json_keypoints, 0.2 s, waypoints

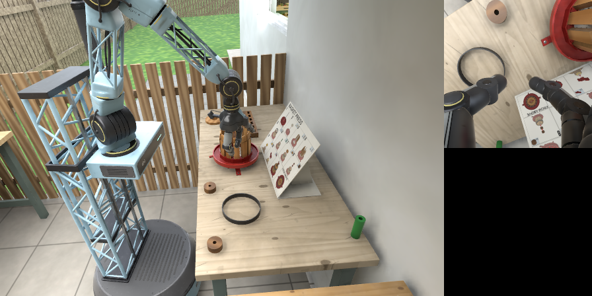R 541 32 230, 1 7 -100, 34 94 7, 32, tips 0 -29 175, 30 123 159, 0 27 178, -30 125 157. Base. Camera 640 -891 829, -14 83 -54, 99 12 -6
{"arm": {"points": [539.5, 23.9, 349.7, 532.4, 7.5, 228.3, 549.8, 56.5, 231.8], "thumb": [0.0, -28.8, 175.4], "index": [30.3, 122.5, 159.0], "middle": [0.0, 26.6, 177.6], "ring": [-30.3, 124.6, 157.0]}, "base": [0.0, 0.0, 0.000]}

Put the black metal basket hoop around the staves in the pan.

{"arm": {"points": [552.6, -26.3, 313.8, 545.7, -45.9, 192.8, 563.2, 3.2, 195.0], "thumb": [0.0, -28.9, 175.3], "index": [30.3, 124.9, 156.7], "middle": [0.0, 26.7, 177.4], "ring": [-30.3, 124.5, 157.1]}, "base": [0.0, -0.1, 0.000]}
